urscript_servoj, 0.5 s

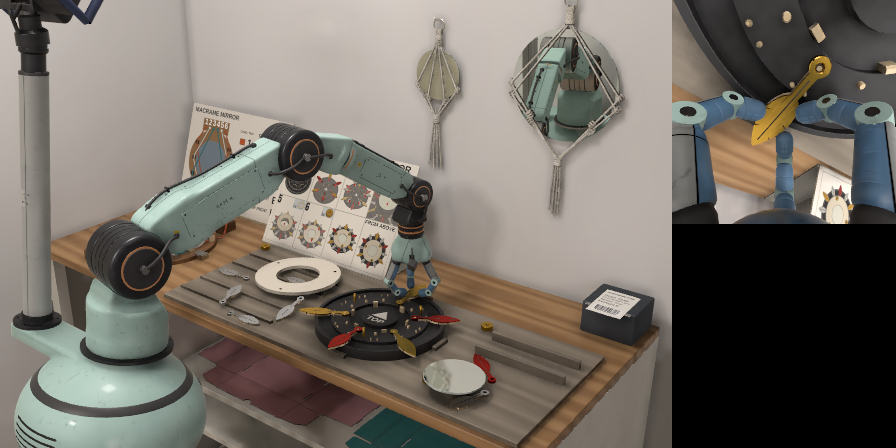R joints 14 56 58 3 56 -111, 625 -158 41, 3 -1 -100, -11 99 -1, 31, tips 0 -27 133, 18 10 132, -18 11 132. Torso joints 259. Base. Camera -853 -1163 950, 71 59 -38, 63 -77 -2
servoj([0.2379, 0.9844, 1.0125, 0.0441, 0.9691, -1.9447])
rq_move(200)
set_thumb([0.000, -0.027, 0.133])
set_index([0.018, 0.010, 0.132])
set_middle([-0.018, 0.011, 0.132])
set_torso([0.259])
set_base([0.000, 0.000, 0.0000])

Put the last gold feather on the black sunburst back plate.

rq_move(179)
set_thumb([0.000, -0.032, 0.133])
set_index([0.024, 0.013, 0.132])
set_middle([-0.024, 0.015, 0.132])
set_base([0.000, 0.000, -0.0001])
